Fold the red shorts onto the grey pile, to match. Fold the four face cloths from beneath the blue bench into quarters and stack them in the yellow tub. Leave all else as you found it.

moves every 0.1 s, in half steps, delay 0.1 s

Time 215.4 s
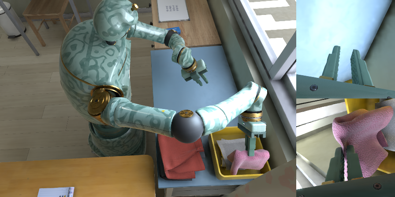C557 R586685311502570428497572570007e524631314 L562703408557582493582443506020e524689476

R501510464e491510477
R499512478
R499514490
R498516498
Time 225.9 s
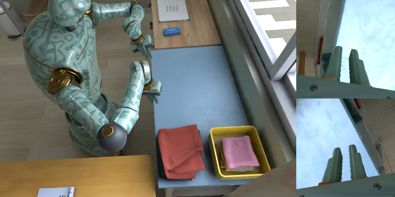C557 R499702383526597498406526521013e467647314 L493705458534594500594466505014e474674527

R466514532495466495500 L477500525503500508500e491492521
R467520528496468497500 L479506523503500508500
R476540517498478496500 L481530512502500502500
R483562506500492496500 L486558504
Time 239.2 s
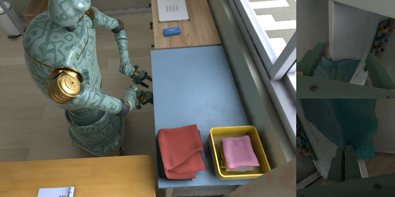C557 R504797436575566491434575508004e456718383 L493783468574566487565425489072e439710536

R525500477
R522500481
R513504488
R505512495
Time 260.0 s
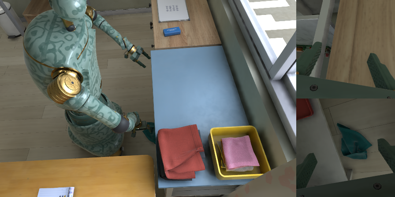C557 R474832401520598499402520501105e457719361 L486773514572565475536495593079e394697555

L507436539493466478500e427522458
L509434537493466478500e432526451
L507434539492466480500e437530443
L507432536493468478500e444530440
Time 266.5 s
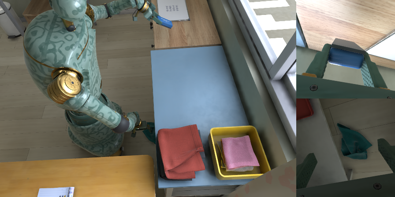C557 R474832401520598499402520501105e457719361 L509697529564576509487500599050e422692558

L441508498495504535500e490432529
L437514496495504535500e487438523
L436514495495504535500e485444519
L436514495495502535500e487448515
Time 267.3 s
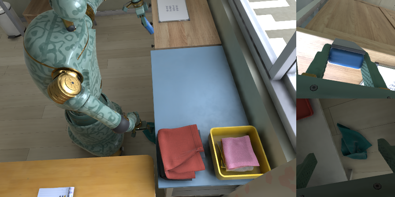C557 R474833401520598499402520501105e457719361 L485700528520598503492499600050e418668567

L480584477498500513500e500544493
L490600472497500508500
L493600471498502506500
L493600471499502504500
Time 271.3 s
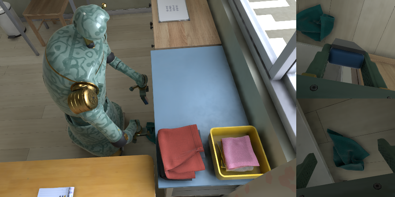C557 R473859401518598500402518502105e450750354 L473836478498600500495500600050e416754511

R499542502e493552493 L500542500e496544495
R500540500e493552493 L500540500e495544497
R500542500e492552494 L500540500e496544495
R500542500e492550494 L500540500e494544494
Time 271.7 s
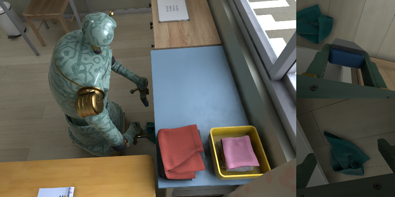C557 R473868401518598500402518502105e449761353 L473845478498600500495500600050e415763511

R500540500e491550496 L502540501e493542493
R502538501e489548495 L502538501499500497500e493542493
R502536501e486548493 L503534499e492542490
R503528499e483548489 L503528499e489542488
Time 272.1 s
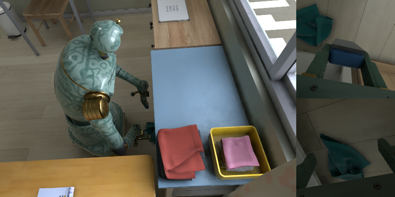C557 R473877401518598500402518502105e447771352 L474853478499600500495500600050e414772509

R502518501e480536491 L503518499501500498500e490530483
R502506501499500497500e481518499 Le491514484
Re488504504 L502500501
R500500500
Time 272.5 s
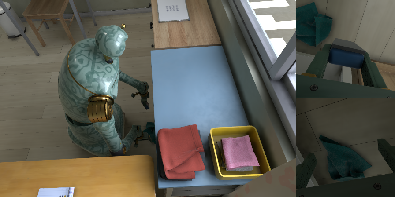C557 R474879401520598500402520502105e444779350 L474856478500600500495500600050e412778506

hold
hold
hold
L496500502500498500500 B501500499
L493500507 B502500496
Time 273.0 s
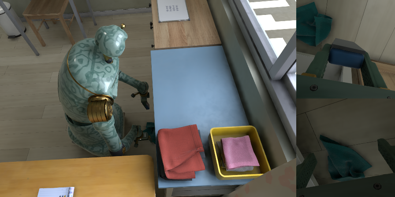C557 R474880401520598499402520502105e443779350 L474856478500600500495500600050e412778506

L488500511500496500500 B503499492
L483500515500496500500 B504499489
L478500519500494500500 B505499487
L474500526500492500500 B506498484
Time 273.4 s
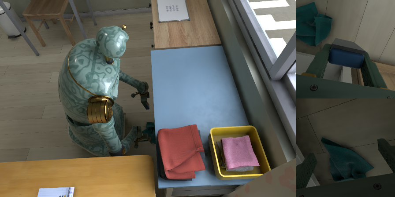C557 R475880398520598499402520504105e443779349 L474856478500600500495500600050e413777507

L470500528500492500500 B507498482
L469498530500492500500 B508498480
L466500533500492500500 B509498479
L464500535500490500500 B509498477
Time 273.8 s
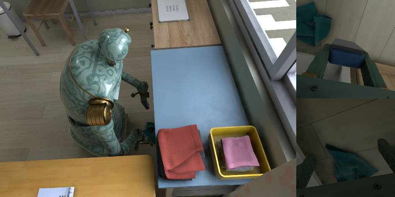C557 R476880393520598498402520509105e441779345 L474856479500600500494500600050e414775508

L463500534500490500500 B509498476
L463500535502490501500 B510497476
L463500533500490500500 B510497477
L464500533500490500500 B509498477
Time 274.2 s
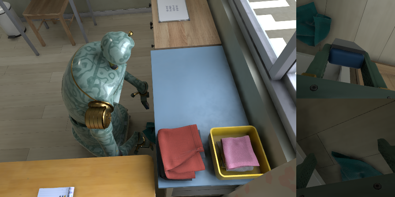C557 R478880385520598497403520516105e440779341 L474856478500600500494500600050e417771510

L464498534500492500500 B508498478
L468498532502492501500 B508498479
L470500529502492501500 B508498481
L473500523500492500500 B507498483
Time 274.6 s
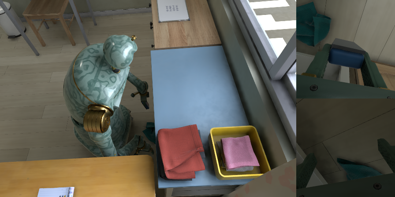C557 R478880379519598495405520522105e437779336 L474856479500600500494500600050e420766512

L478500522 B506498486
L483500517500496500500 B505499488
L486500514500496500500 B503500491
L491498507 B502500494
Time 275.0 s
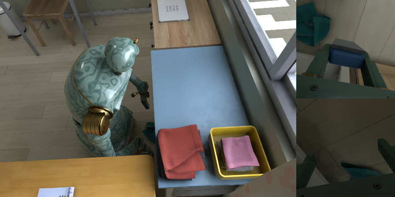C557 R479880374519598495405520526105e436779333 L474857479500600500494500600050e423762512

hold
hold
hold
E501501
E514512
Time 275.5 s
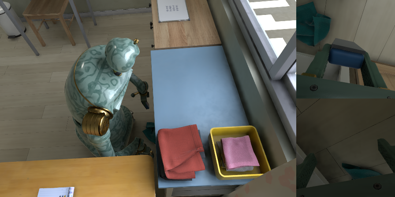C557 R478880374519598494406520527105e436779333 L474856479500600500494500600050e424762512

E536530
E556545
E557546
E540532
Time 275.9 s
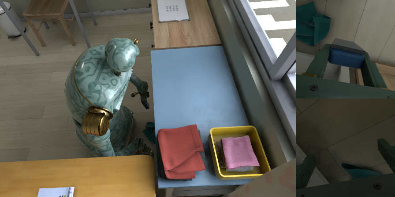C557 R478880374519598494406520527105e436779333 L474856479500600500494500600050e424762512

hold
hold
hold
hold
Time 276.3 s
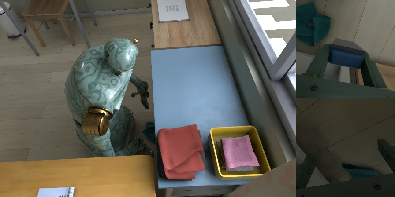C557 R478880374519598494406520527105e436779333 L474856479500600500494500600050e424762512

hold
hold
R502498516507498500500 L501516484499514497500
R504496529513494502500 L503532466498528496500
R506494538518492502500 L507540457498534496500
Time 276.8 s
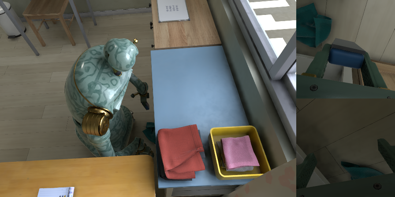C557 R479880376519598498405519526105e436779333 L474859477501600500501500600050e424762512

R508494539518492502500 L507538457498534496500
R506494538518492502500 L504538457498536496500
R506494538518492502500 L504538457496536495500
R506494538519492503500 L504538457496534495500
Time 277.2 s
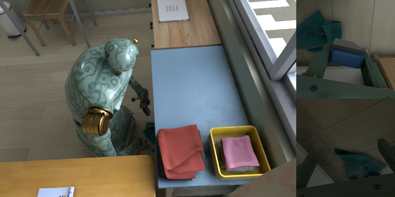C557 R480878384517598511404514522105e438778332 L475867468503600498526501597050e431768508

R505494539519492503500 L506538456496534495500
R506494538518494502500 L504538455498534496500
R506494538518494502500 L504538457499534494500
R506494538518492502500 L504538457497534493500
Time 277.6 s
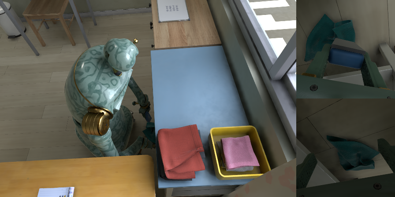C557 R481877392514596524402510519105e442778333 L476876459505600495549502587050e437772503

R506492538519492501500 L504538457496534495500
R504492537518492502500 L503540456498534496500
R507494533516494501500 L503536459498532496500
R504496522512496501500 L502522475498520499500
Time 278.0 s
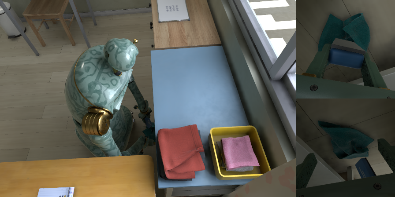C557 R483876399511592537401507514105e446778333 L477884450507599492569501572050e444777496

L501506491498508499500
hold
hold
L501516498
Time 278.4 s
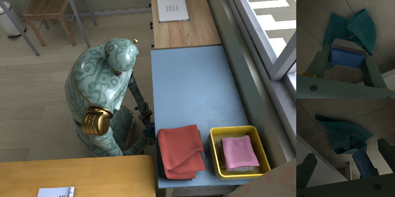C557 R483876401511591541401506513105e448777334 L478886448507599490573501568050e447778494

L501532496
L500540493
L500540493
L499542494501500503500
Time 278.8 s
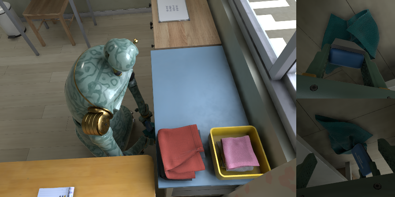C557 R483876401511591541401506513105e448777334 L478893447507599490573501568050e450780489

L499542497
L500526500
L500508500
hold
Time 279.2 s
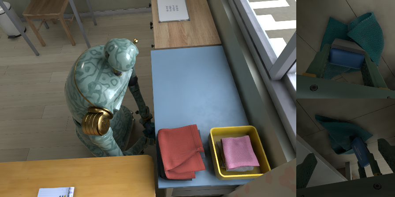C557 R483876401511591541401506513105e448777334 L478900447506599491573502568050e456781480

hold
L500504500
L500508500
hold
hold
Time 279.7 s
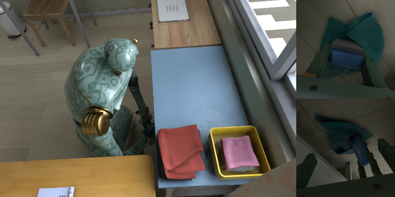C557 R483876401511591541401506513105e448777334 L478901447506599490573502568050e457781478

hold
hold
L500504500
L500506500
hold
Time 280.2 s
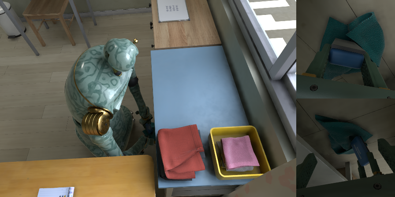C557 R483876401511591541401506513105e448777334 L478901447506599490573502568050e457781478

hold
hold
L496502514502494501500
L491502525503488502500
L488502533505486503500
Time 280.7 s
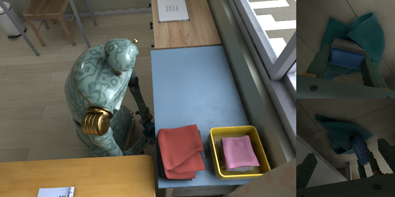C557 R483876401511591541401506513105e448777334 L478901447506599490572502569050e457781478

L487502534507486504500
L488502533507486504500
R500498500 L487504534506486506500
L487502534504486505500
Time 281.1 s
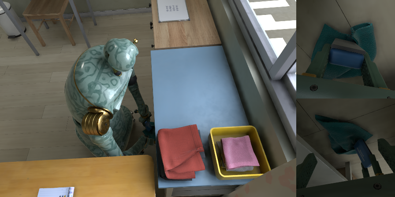C557 R483876401511591541401506513105e448777334 L476901453506600493565502576050e454781481

L487502537505486503500
L486504536507486504500
L487504534507486504500
L491504525
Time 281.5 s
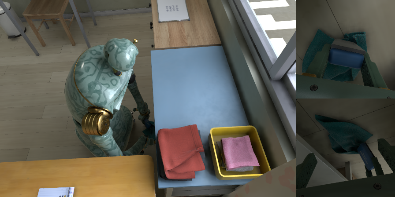C557 R483875401511591541401506513105e448777334 L473901459504600495558502582050e452780485

L497504512503496502500
hold
hold
hold
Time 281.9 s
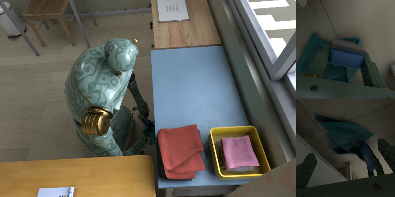C557 R483875401511591541401506513105e448777334 L472901462502600497554501584050e451780486

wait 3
L500498500
L497484501500496500500
L494466501500494500500
L493456500499494502500e468486544
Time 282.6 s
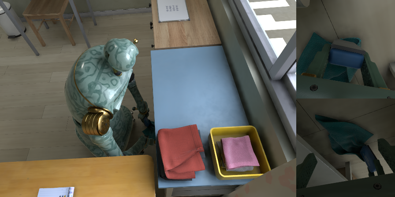C557 R483876401511591541401506513105e448777334 L472899462502600497553501585050e450780487

L493452496499492502500e469484542
L496448485496488499500
L501442474493482500500
L504438469493480500500
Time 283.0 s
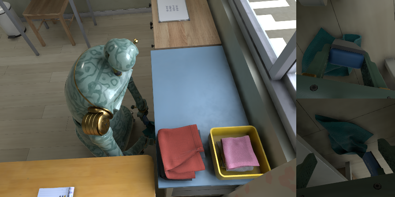C557 R483875401511591541401506513105e448777334 L470889460502600495547503588050e443777495

L506442470493482500500
L503462481496488499500
hold
hold
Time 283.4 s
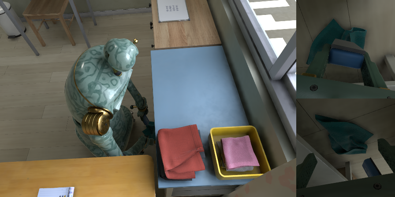C557 R483875401511591541401506513105e448777334 L471879455503600492537507593050e436774498

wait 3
B500500499
L499498502500498500500 B500500497
L498498503 B499501494
L497500505500496500500 B499501492
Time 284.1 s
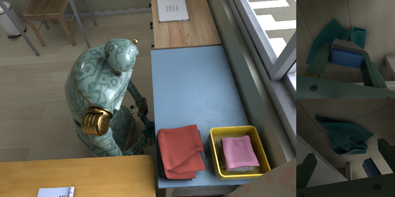C557 R483875401511591541401506514105e447777334 L471879455503600492537507593050e436774498

L497500508500496500500 B499501491
L496500509500496500500 B499501489
L497498512500494500500 B499502486
L497498512500494500500 B498502484
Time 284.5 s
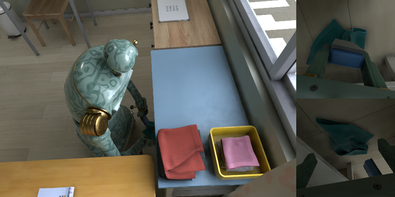C557 R482875399512591540402506517105e445777333 L471879455502600492537507593050e437774498

L494500513500494500500 B498502483
L494500515500492500500 B498502482
L493498517500492500500 B498502480
L496498516500492500500 B498502479
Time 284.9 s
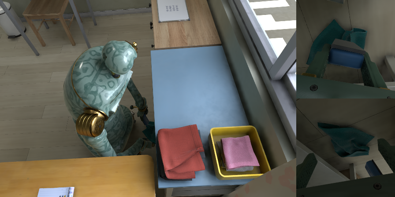C557 R480875396514591540403506522105e440777332 L471879455502600492537507593050e438773498

L495500518500490500500 B497503478
L494500520500490500500 B497503477
L493500519500490500500 B497503476
L493498519501490498500 B498503475
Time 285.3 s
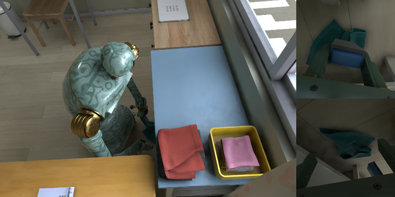C557 R477875392517591538404506528105e433777330 L471879455502600492536507593050e440771498

L491500520500490500500 B497503475
L492500518500490500500 B497503475
L494500519500490500500 B497503475
L493498519500490500500 B498503475
